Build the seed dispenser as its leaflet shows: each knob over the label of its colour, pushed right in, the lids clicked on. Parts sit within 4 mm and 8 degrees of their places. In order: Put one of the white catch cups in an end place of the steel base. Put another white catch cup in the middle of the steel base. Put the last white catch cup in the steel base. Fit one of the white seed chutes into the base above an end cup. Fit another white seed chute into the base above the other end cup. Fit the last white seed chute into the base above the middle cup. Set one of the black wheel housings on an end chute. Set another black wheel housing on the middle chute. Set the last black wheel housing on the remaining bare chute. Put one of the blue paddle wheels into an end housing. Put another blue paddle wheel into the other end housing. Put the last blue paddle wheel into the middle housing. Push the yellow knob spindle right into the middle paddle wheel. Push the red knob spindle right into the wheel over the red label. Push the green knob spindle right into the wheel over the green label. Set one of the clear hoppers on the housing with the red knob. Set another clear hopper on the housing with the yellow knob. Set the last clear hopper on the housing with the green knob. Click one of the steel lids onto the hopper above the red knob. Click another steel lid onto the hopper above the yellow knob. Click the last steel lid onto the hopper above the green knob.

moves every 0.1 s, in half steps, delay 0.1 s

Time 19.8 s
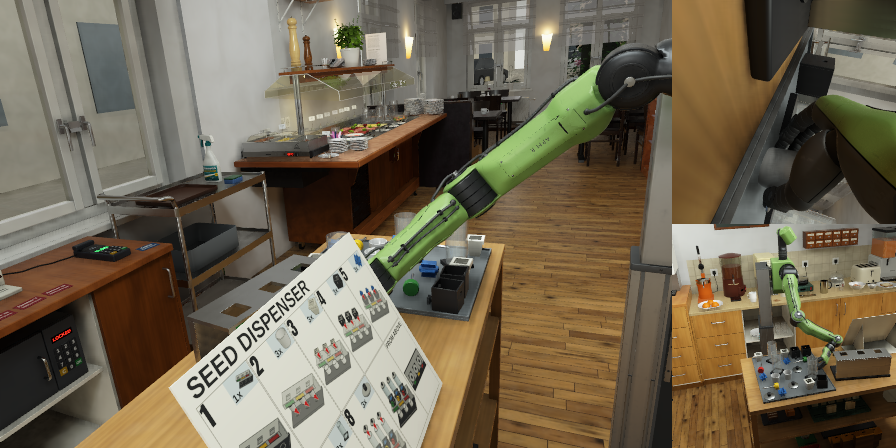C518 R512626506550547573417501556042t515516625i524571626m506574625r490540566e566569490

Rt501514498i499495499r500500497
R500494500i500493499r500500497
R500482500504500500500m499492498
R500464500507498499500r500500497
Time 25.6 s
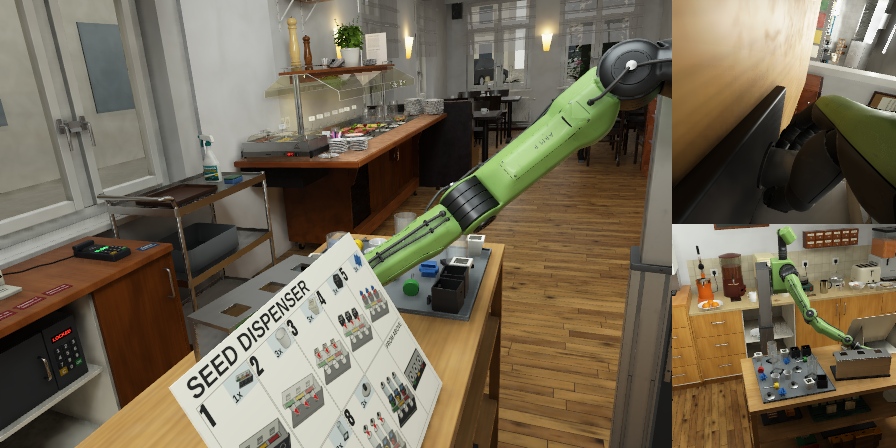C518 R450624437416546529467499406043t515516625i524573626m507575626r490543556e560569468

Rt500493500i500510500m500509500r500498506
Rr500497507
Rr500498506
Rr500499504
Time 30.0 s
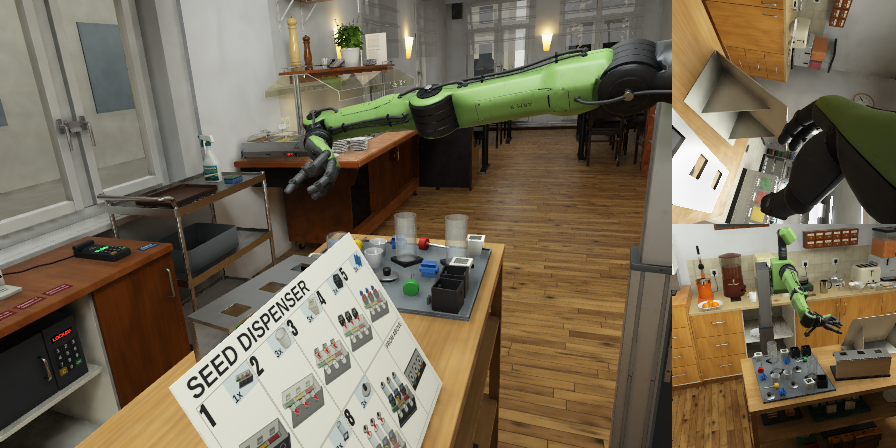C518 R479559486440547436570493429061t515509625i524585626m507585626r490540566e550527499

R498500499
hold
B500500505
B500500518
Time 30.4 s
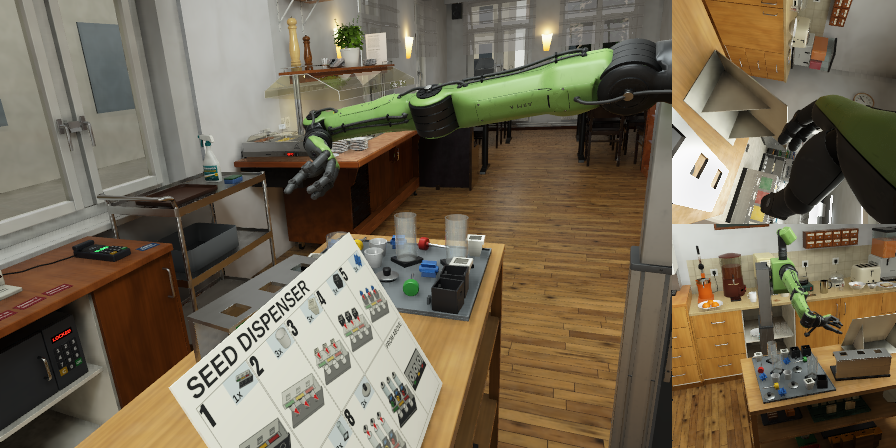C518 R479559486439547436570493429061t515509625i524585626m507585626r490540566e550527499

B500500533
R500500496 B500500537
B500500526
hold
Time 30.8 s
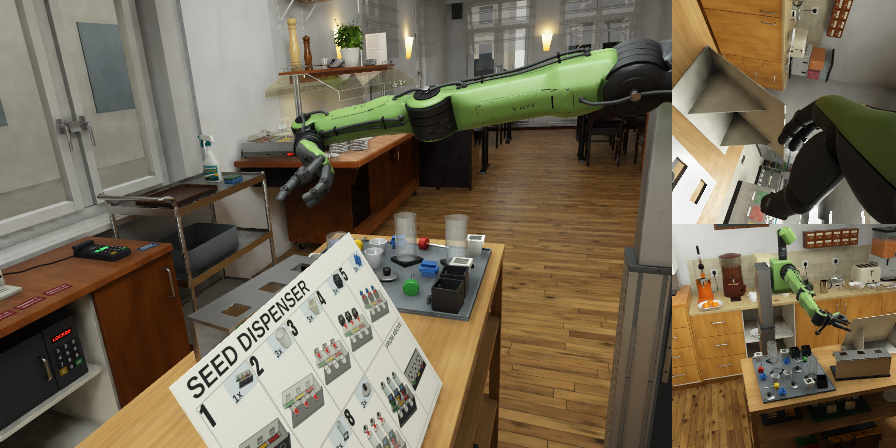C518 R477559468446547431576493436061t515509625i524585626m507585626r490540566e546527488

R501500507
hold
R501500503
hold
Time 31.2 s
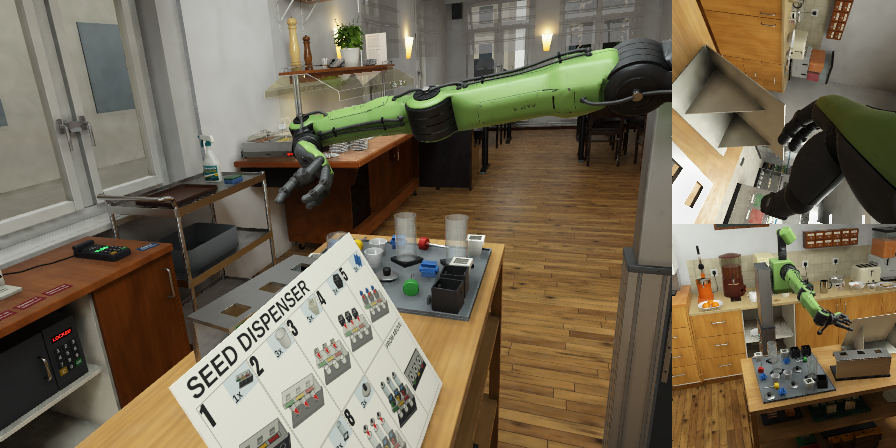C518 R477559469445547431576493435061t515509625i524585626m507585626r490540566e546527488

hold
B498500500
B491500499
B480500498
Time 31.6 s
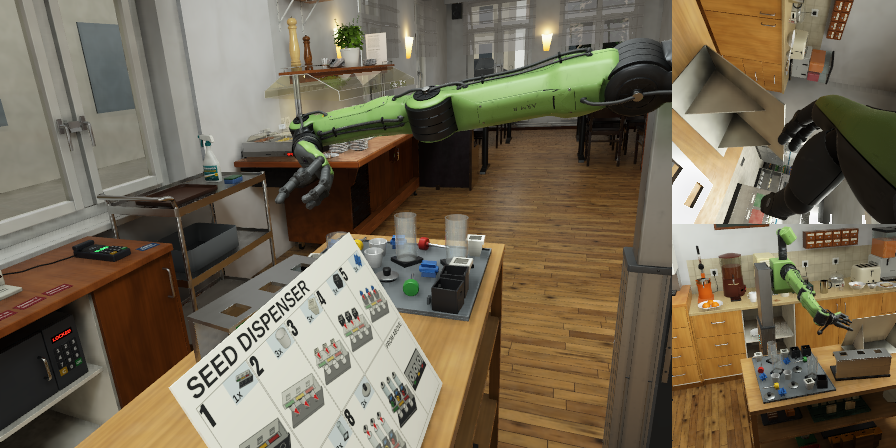C518 R477559469445547431576493435061t515509625i524585626m507585626r490540566e546527488

B469500497
B460500496
B452500494
B445500493
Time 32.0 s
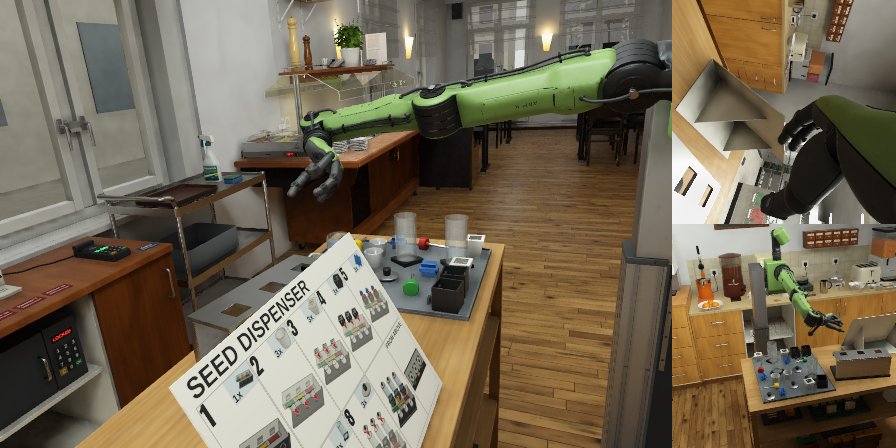C518 R483559483445547431576493435061t515509625i524585626m507585626r490540566e552527499

B438501493
B433501492
B430501493
B429500494
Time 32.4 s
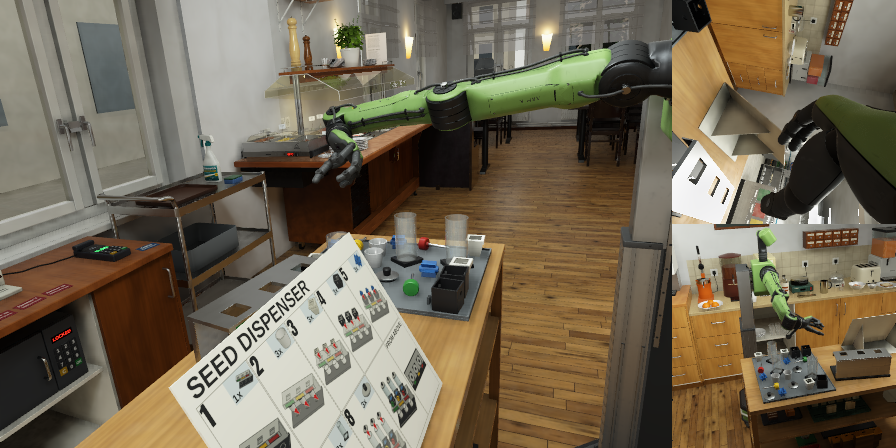C518 R497559515443547433574493433061t515509625i524585626m507585626r490540566e567527532

B429500493
B431501492
B434501491
B439500494
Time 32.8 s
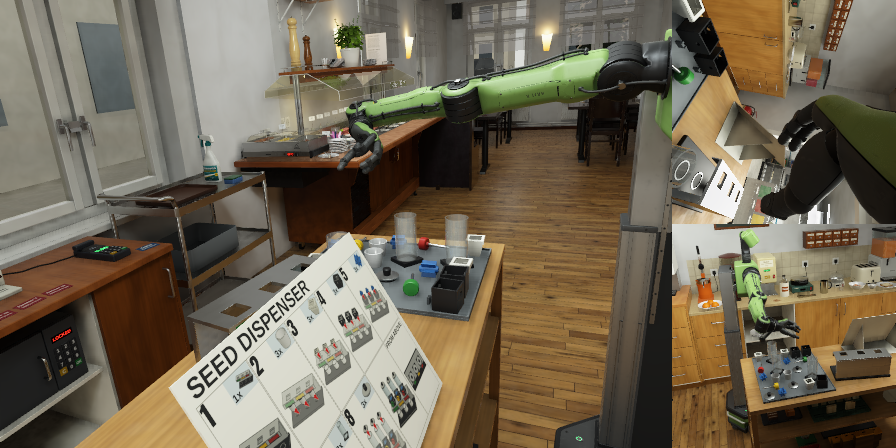C518 R509559542442547434572493431061t515509625i524585626m507585626r490540566e577527554

B445500496
B454500495
B463500495
B472500496
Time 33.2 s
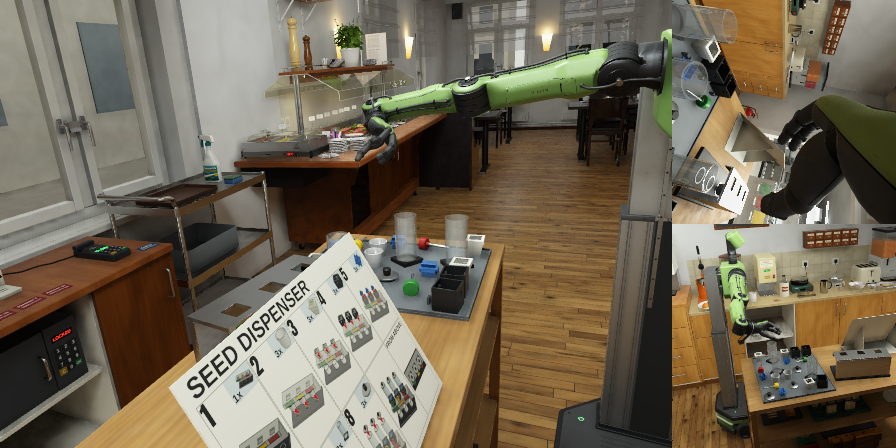C518 R520559564441547435572493430061t515509625i524585626m507585626r490540566e589527576

B482500497
hold
hold
hold
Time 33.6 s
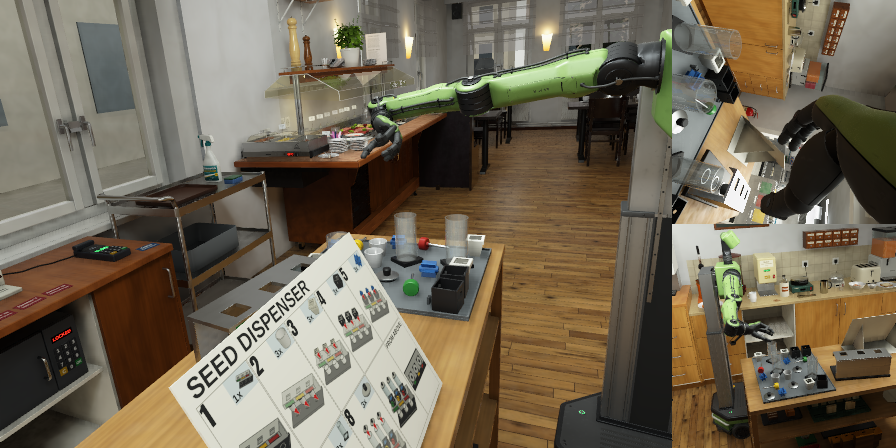C518 R523559571440547435571493430061t515509625i524585626m507585626r490540566e594527584

hold
hold
hold
R502502501
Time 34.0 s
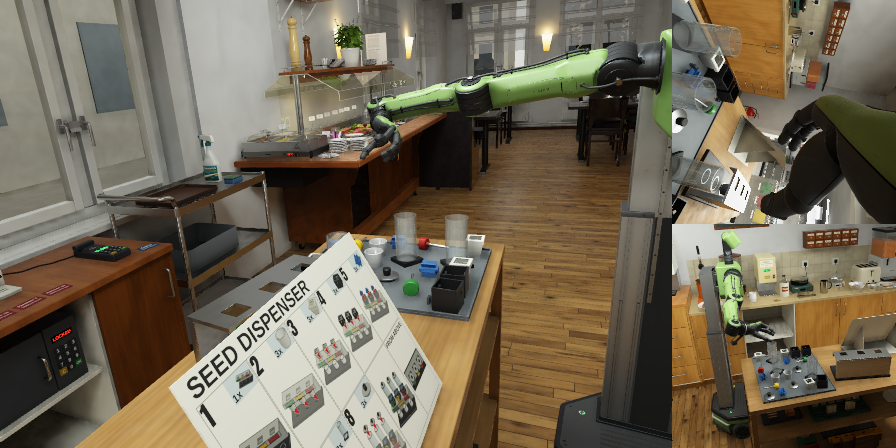C518 R523559570440547435571493430061t515509625i524585626m507585626r490540566e593527584

R499512497e500512500
R499526497e500526500
R500538500e500540500
R499548502e500546500
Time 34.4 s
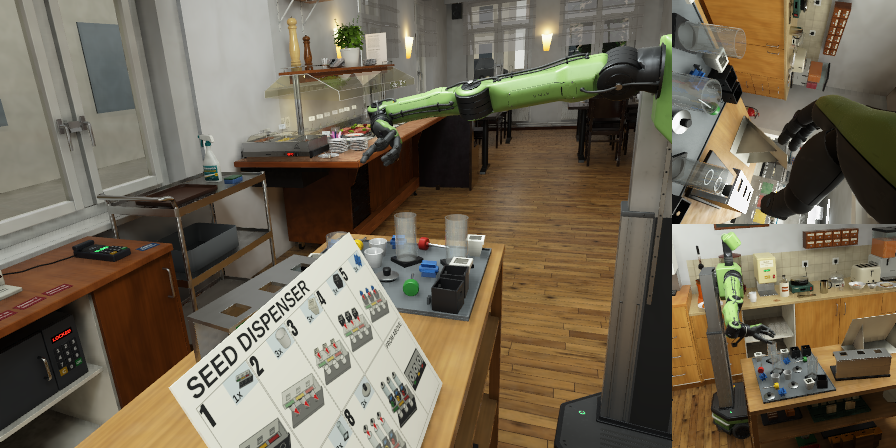C518 R523563570440547435571493430061t515509625i524585626m507585626r490540566e593529584

R500558500e501552503
R500556500e502550501
R500550500e502548501
R500544500e500546500
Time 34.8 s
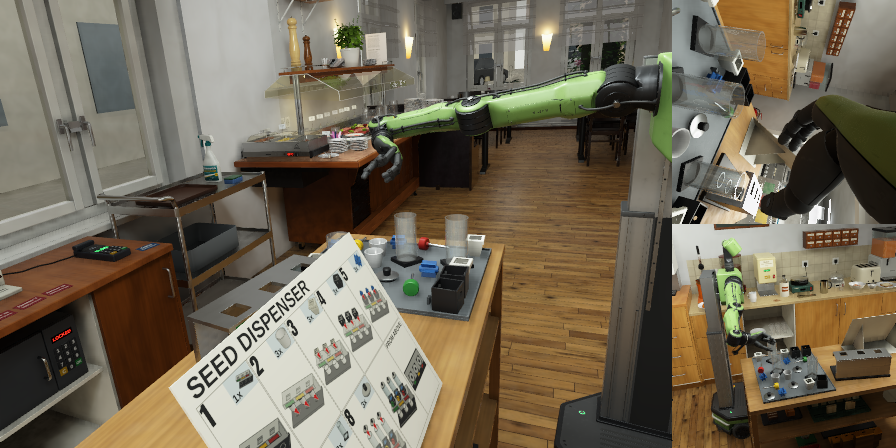C518 R523575570440547435571494430061t515509625i524585626m507585626r490540566e594540584

R500546500e500546500
R500546500e500546500
R500546500e500546500
R500546500e500546500
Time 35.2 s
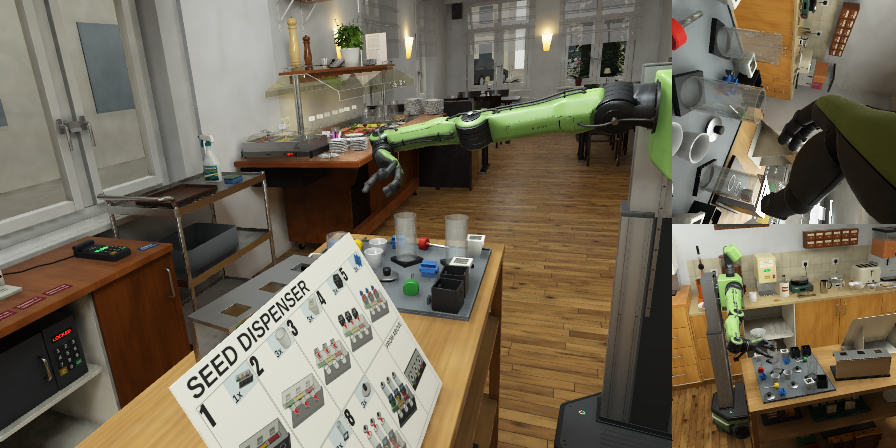C518 R523586570440547435571493430061t515509625i524585626m507585626r490540566e594552584

R500548500e500546500
R500544500e500546500
R500534500e499540497
R500520500e499526497
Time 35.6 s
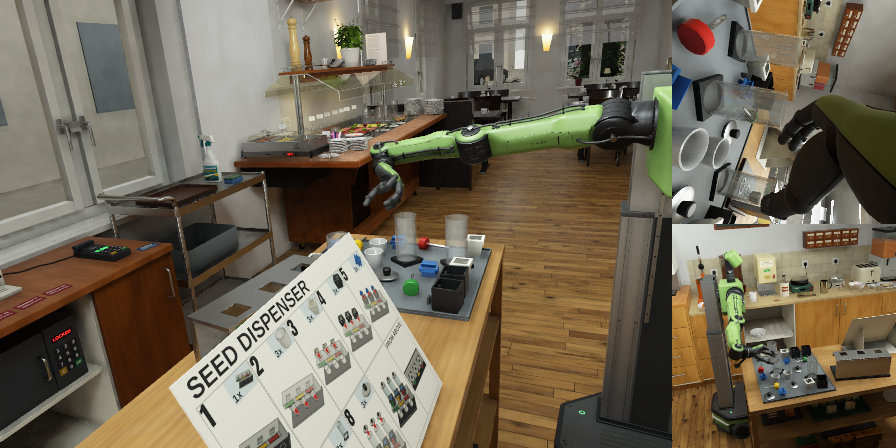C518 R523595570440547435571493430061t515509625i524585626m507585626r490540566e594562584

hold
hold
R500520500500502500500t500499500i500501500
R498542499501504503500
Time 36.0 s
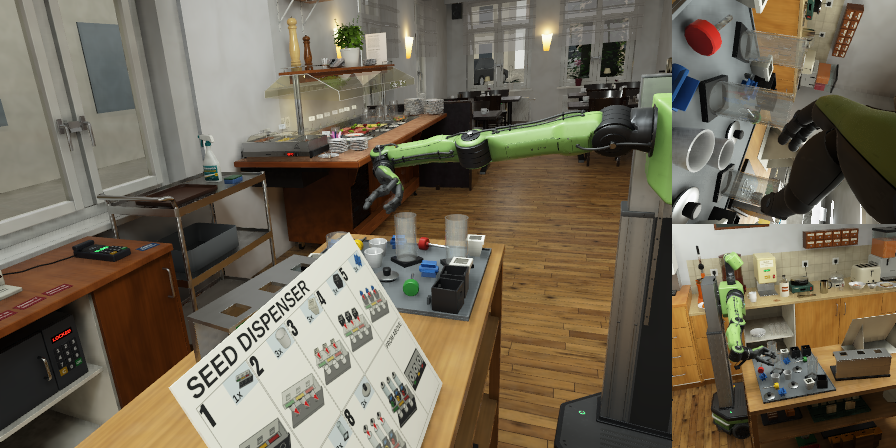C518 R523597570440547435571494430061t515509625i524585626m507585626r490540566e594564584

R496566498503506503500
R497580497503508503500
R501584498503508503500
R504580500505508504500
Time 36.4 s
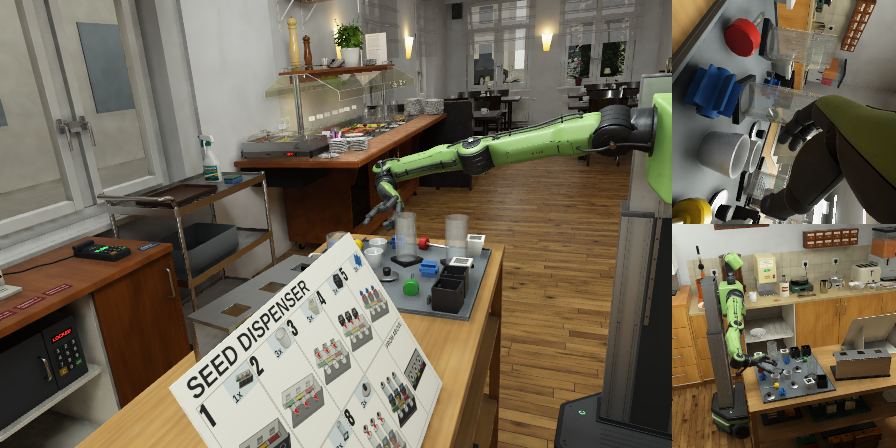C518 R522610570436547438568496427062t515508625i524586626m507585626r490540566e595568586

R504570500505508502500
R504556500504506502500
R503540499504504502500
R501526498502504501500
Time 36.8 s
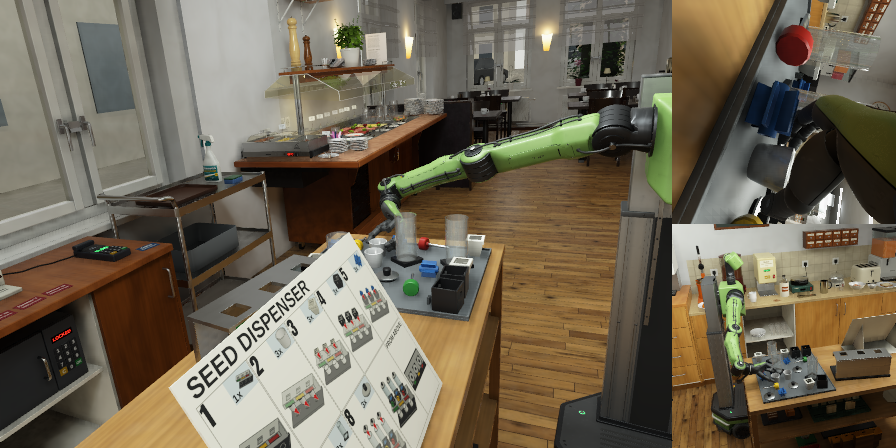C518 R522623570433547443564499423062t515508625i524586626m507585626r490540566e598574589

R501514498
hold
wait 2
Rt500505500i500495500m500495500
hold
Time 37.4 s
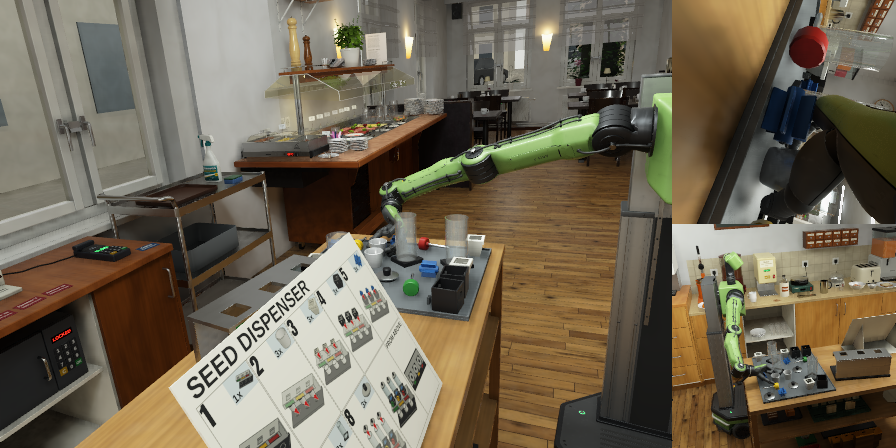C518 R523626570432547444563500423062t515508625i524586626m507585626r490540566e599575589

Rm500495500
Rt500504500i500495500m500495500
Rt500504500i500495500m500495500
Rt500504500i500495500m500495500
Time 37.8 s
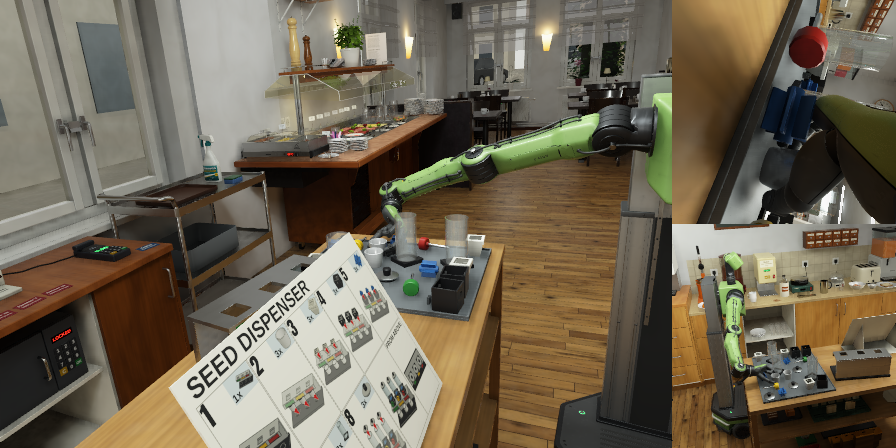C518 R523626570432547444563500423051t515513625i524580626m507579626r490540566e599575589

Rt500504500i500495500m500494500
Rt500504500i500494500m500494500
Rt500499500i500494500m500499500
Ri500494500
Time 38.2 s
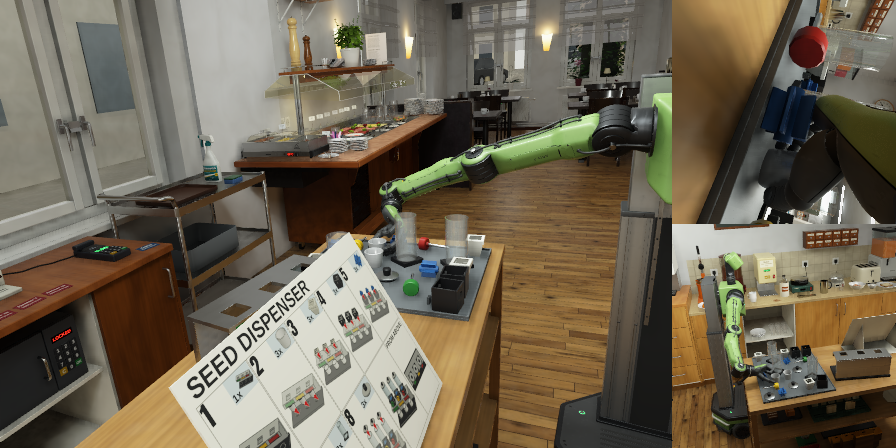C518 R523626570432547444563500423042t515516625i524573626m507574626r490540566e599575589

Rt500506499i500498499m500497499
Rt501513498i499498499m499494498r500501498
Rt501517498i499496499m499492498r500500497
Rt501515498i499494499r500500497
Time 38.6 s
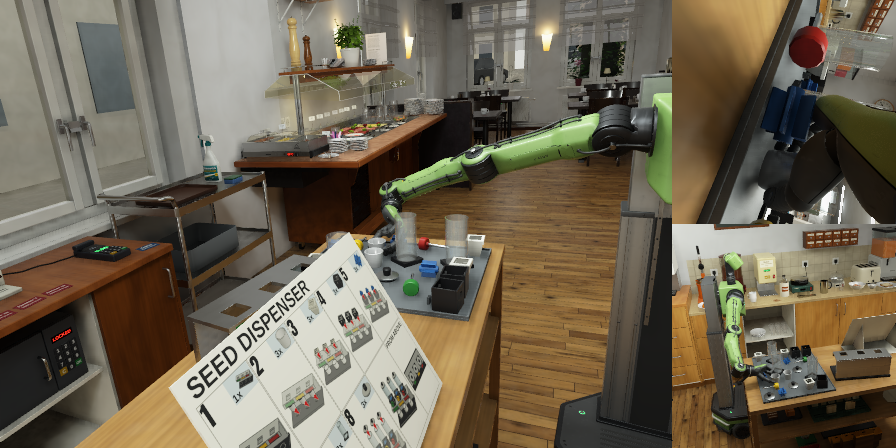C518 R522626570432547444563500423041t515516624i524572625m507573625r490540565e599575589

R500492500500498500500i499493499r500500497
R500478500498496499500t500509498i500495499m500494498r500500497
R497454501496494498500r500500497
R497432501496492498500r500500497
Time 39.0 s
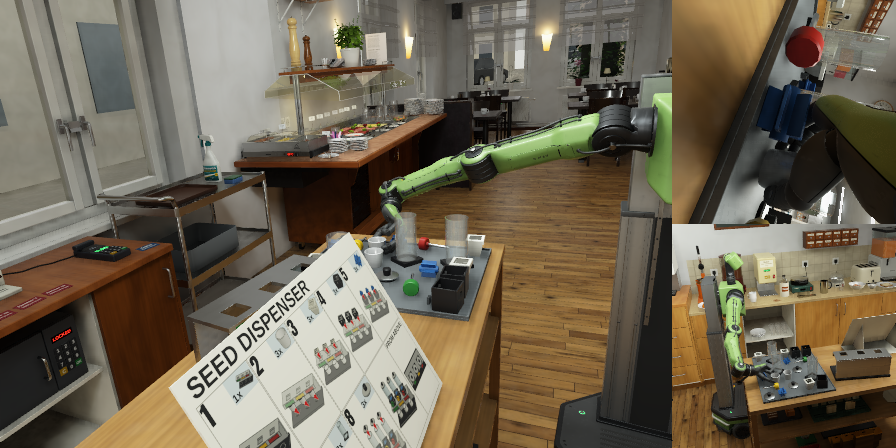C518 R522624570432547443564499423040t515517624i524572626m506572626r490540561e599575589

R497418501497490497500t500511499r500501497
R498414499497492497500t500512499
R495422496496494498500t500514498i499495499m500494498r500501498
R491438491495498502500t500515498i499494499m500493498r500501498
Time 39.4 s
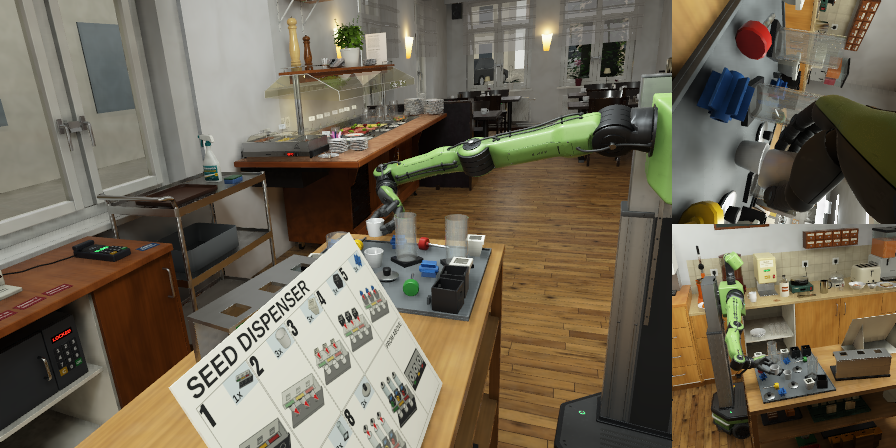C518 R522609570437547438568496427040t515517624i524571625m506572625r490541558e596568586

R482454483493502506500
R473464477491506509500r500501499
R458474463490510513500
R440482448487516518500
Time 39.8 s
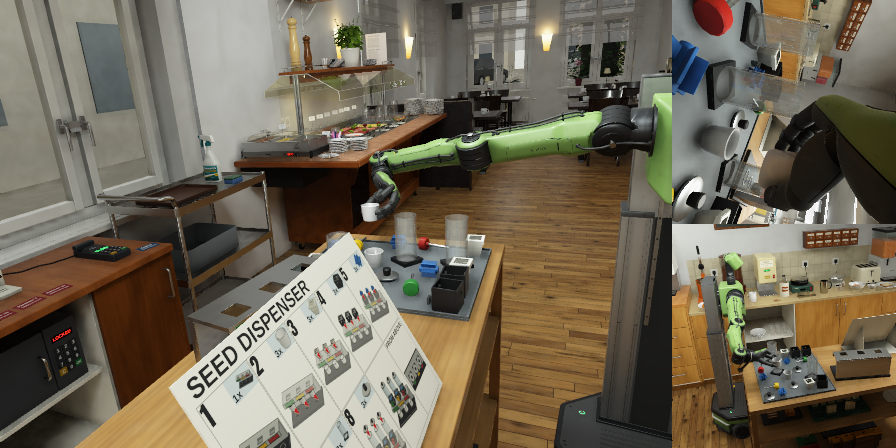C518 R518598567435542437568495427039t515517624i524571625m506572625r490542556e594564584

R423486434486524520500t501513498
R412488422487530523500t501514498
R412488418490534522500
R418488420494536517500
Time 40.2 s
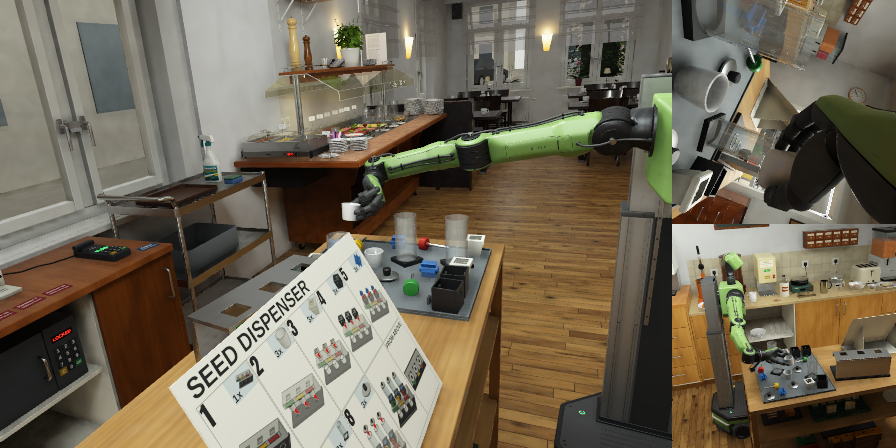C518 R503594554421527445557497418039t515517624i524571625m506572625r490543556e593565583

R425488428499538513500
R434490437502540510500
R446494445505540509500
R456496451506540507500
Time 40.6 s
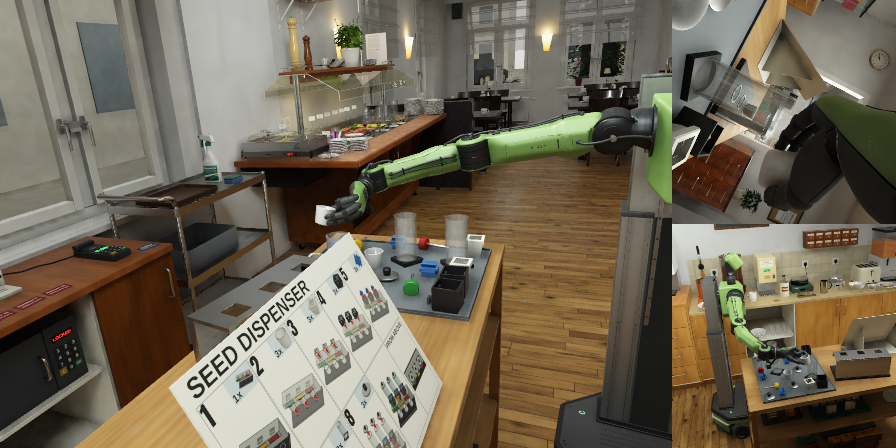C518 R487591540407518467533500406039t515517624i524571625m506572625r490543556e592565582

R466496458505542504500
R476494465505542504500
R488492473505542504500
R499492478505542504500
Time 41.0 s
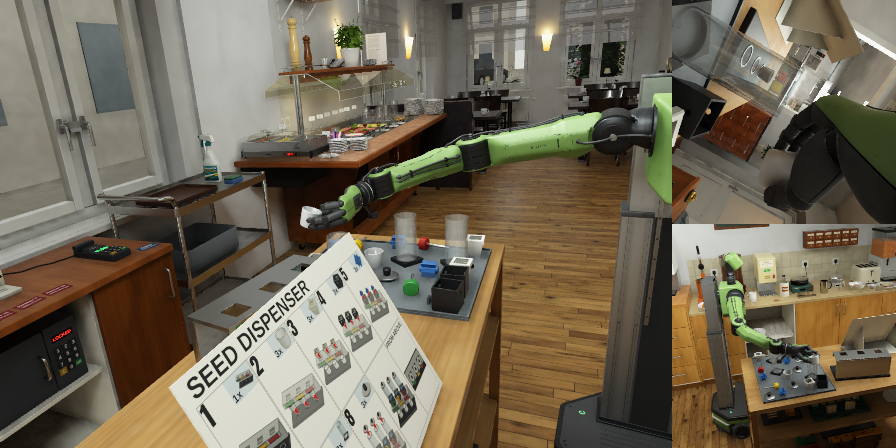C518 R479590532401515497504504400039t515517624i524571625m506572625r490543556e592565581

R508488482504542502500
R517484486502542501500t500510498i499496499m500495499
R527480490502542501500
R535474492498544499500
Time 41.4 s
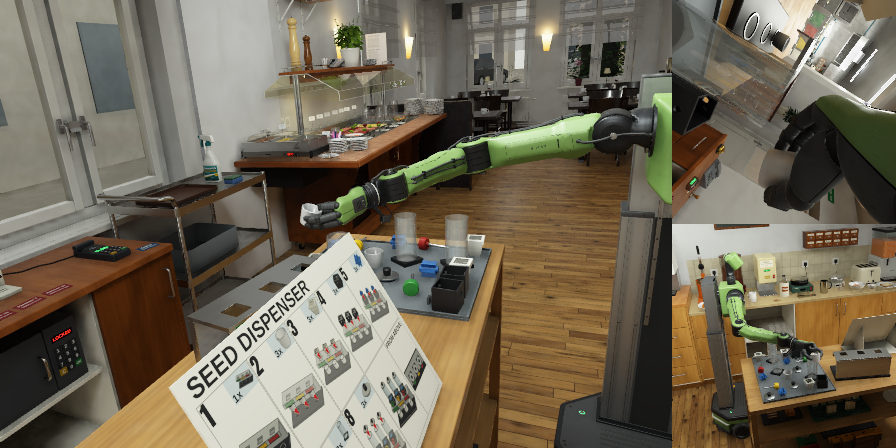C518 R481587530406513530470506405040t515517624i523571625m506572625r490543556e592569580

R540466490493544497500t500510499
R546456486487544494500
R550454483485540489500t500512498i500494499m500493498
R550456481483534485500t500514498
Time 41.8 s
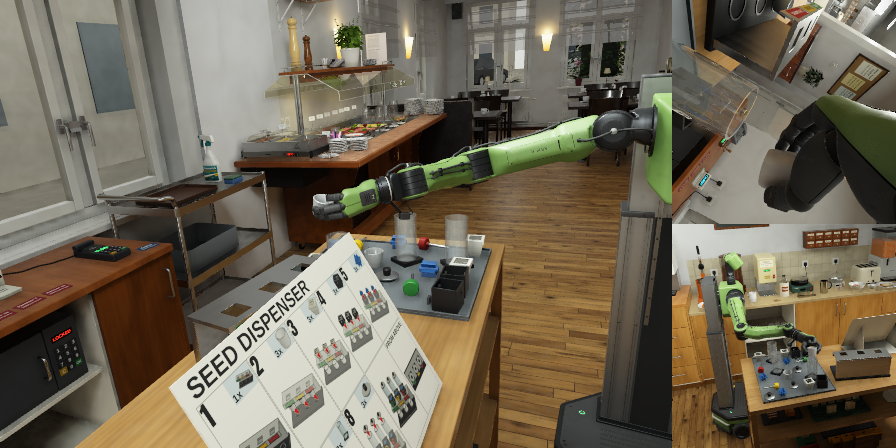C518 R488581528417517554446503416040t515517624i523572625m506572625r490543556e592575575

R548472482483526485500
R546490486483518488500t500514498i499494499
R548516491488512492500
R554542498492508498500
